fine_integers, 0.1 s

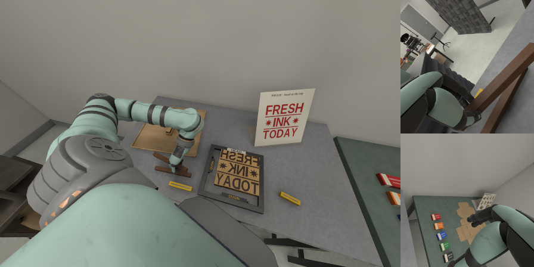R 399 -304 1459, 0 0 -100, 77 -64 0, 81, tips 13 -10 103, 18 89 104, 3 90 105. L 206 261 968, 0 0 -100, 100 9 0, 12, tips 13 -27 104, 17 -52 105, 4 -51 105. Base. Head 35 50. Camera 73 45 1473, 50 37 -78, 58 -81 -2
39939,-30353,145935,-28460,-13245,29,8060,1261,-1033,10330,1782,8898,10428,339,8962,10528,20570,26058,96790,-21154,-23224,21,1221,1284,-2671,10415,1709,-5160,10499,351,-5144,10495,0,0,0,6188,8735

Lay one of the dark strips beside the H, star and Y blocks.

39891,-30389,145954,-28452,-13245,19,8060,1258,-1031,10331,1785,8895,10429,337,8960,10529,22255,23338,96864,-22682,-21842,63,0,1384,-4024,9964,1685,-4344,10237,344,-4694,10318,0,-4,-2,6178,8723
